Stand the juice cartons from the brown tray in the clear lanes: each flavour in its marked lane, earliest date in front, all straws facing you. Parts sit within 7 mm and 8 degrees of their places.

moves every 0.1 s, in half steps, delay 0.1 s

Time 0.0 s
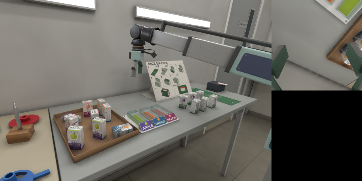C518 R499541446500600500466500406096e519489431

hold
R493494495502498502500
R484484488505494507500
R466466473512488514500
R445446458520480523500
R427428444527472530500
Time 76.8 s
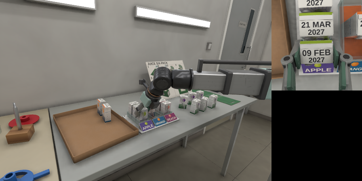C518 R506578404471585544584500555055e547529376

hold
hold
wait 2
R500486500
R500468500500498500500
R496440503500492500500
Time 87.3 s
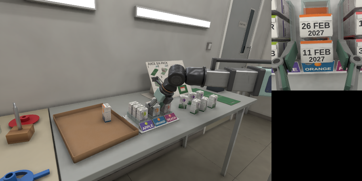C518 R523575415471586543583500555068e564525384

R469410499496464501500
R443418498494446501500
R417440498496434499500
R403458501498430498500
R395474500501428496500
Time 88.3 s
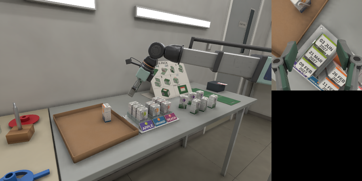C518 R489555414456590508513498599068e535507403

R396514497503432481500
R400522497503434479500
R415530497501442480500
R433534496501452482500
R459532496500466486500
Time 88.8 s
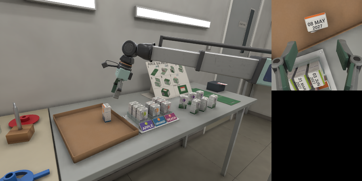C518 R468559414470595491465497594068e507508411

R477526495500478490500
R491516497
R498506498500496498500
hold
hold
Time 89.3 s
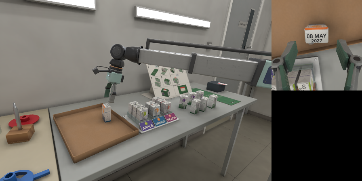C518 R464564413477597488453500588068e501511412

R498510500
R493524497
R489548494
R485562492
R485566492
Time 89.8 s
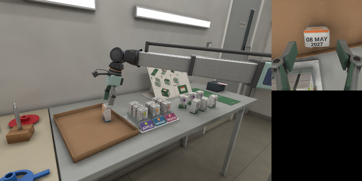C518 R463570412477597488453500588068e500517412

R485558494
R489542496
R493528497
R498514498
hold
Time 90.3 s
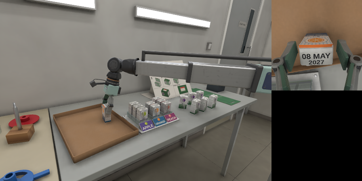C518 R460579411477597488453500588068e497524411

hold
R500500500500500500476
hold
hold
hold
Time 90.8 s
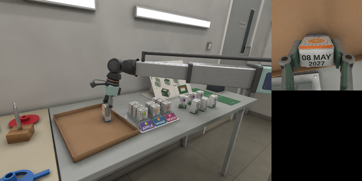C518 R460579411477597488453500588046e497525411

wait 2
R500486500500502500497
R500466500500508500500
R509434503500526500500
R519410507500548500500
R541400516500564500500
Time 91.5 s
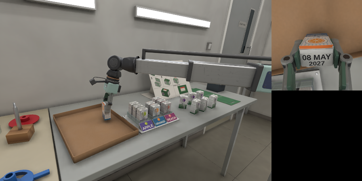C518 R461573412476597490461500592046e499517410

R560402523500572500500
R582416532500574500500
R596430536500574500500
R607448540500576500500
R611460542500576500500
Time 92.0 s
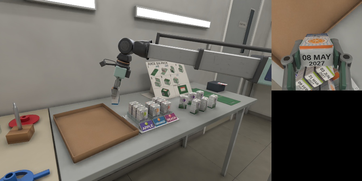C518 R476554417474597503513500599046e517502408

R614470543500576500500
R616478543500574500500
R618488543500574500500
R611498542500572500500
R590512533500560500500
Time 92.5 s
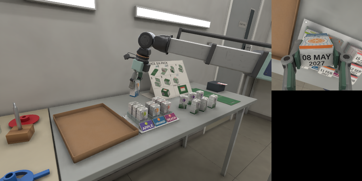C518 R501549427479597516564501577046e538498409

R564522525502546498500
R537526515502532498500
R517522506500520498500
R506514501500510500500
hold
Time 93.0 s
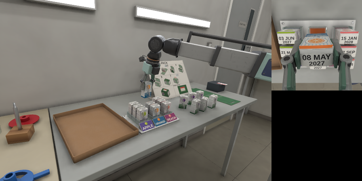C518 R512553431486597521583500555046e543502410

hold
hold
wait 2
R500508500
R500520500
R500538500
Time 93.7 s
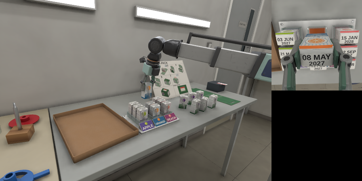C518 R512554431486597522584500555046e543504409

R500552500
R500562500
R500568500
R500566500
R500564500
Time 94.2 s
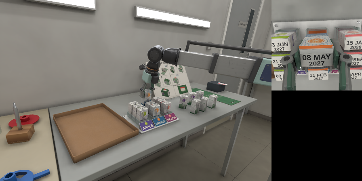C518 R512567431486597522584500555046e544515409

R500556500
R500548500
R500534500
R500522500
hold
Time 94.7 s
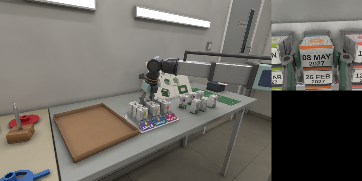C518 R512577431486597522584500555046e544523409

hold
hold
R502500500500500500522
hold
hold
R500500500
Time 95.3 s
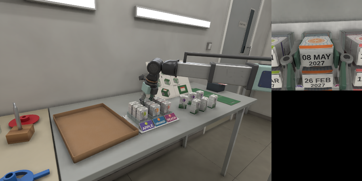C518 R512578431486597522584500555063e544524409

hold
hold
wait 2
R500484500
R500464500
R502430498499500506500
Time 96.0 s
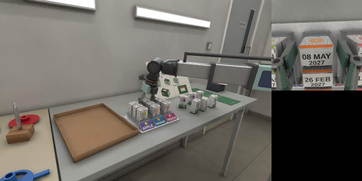C518 R512576431486597522584500555068e544522409

R503404491496498515500
R514388474492496528500
R525386452490496538500
R540396431494496539500
R550408416499496533528
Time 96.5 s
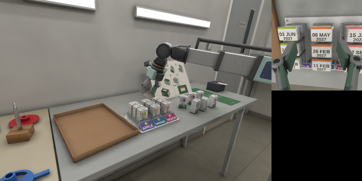C518 R516554424467593517581519556068e557505405

R559422406507500509500
R562432402514504486500
R559442410516506471500
R551452424515506467500
R538464446512506474500
